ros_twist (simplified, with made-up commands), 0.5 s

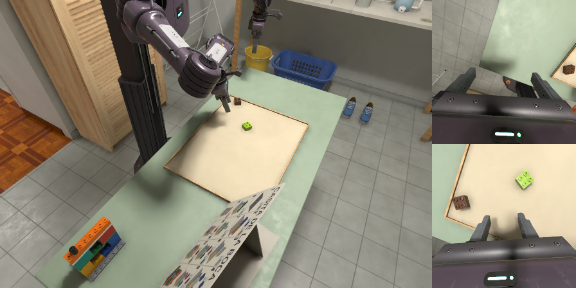R 340 -94 85, 32 4 -95, 16 -99 1, 54. L 403 281 177, 0 0 -100, 0 -100 0, 110. Base. Camera 478 -962 795, -14 66 -74, 97 22 1

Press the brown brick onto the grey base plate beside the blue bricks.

right_twist: {linear: {x: 0.048, y: 0.194, z: -0.029}, angular: {x: 0.02, y: -0.03, z: 0.23}}
right_gripper: {position: 0.054}
left_twist: {linear: {x: 0.000, y: 0.001, z: -0.001}, angular: {x: 0.00, y: 0.00, z: 0.00}}
left_gripper: {position: 0.110}
cmd_vel: {linear: {x: 0.000, y: 0.000}, angular: {z: 0.000}}
